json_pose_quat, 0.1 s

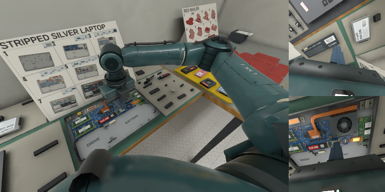R 413 -43 38, 0 0 -100, 34 -94 0, 0. L 368 369 109, -1 0 -100, 92 -38 -1, 0. Base. Head -20 46. Camera 106 -27 399, 65 -24 -72, -34 -94 0
{"right": {"position": [0.413, -0.043, 0.038], "rotation": [0.002, 0.985, 0.174, -0.001], "gripper": 0.000}, "left": {"position": [0.368, 0.369, 0.109], "rotation": [0.001, -0.831, -0.556, 0.004], "gripper": 0.000}, "base": [0.000, 0.000, 0.000], "head": [-0.346, 0.800]}

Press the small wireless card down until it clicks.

{"right": {"position": [0.418, -0.080, 0.058], "rotation": [0.002, 0.960, 0.280, -0.001], "gripper": 0.027}, "left": {"position": [0.368, 0.369, 0.110]}}
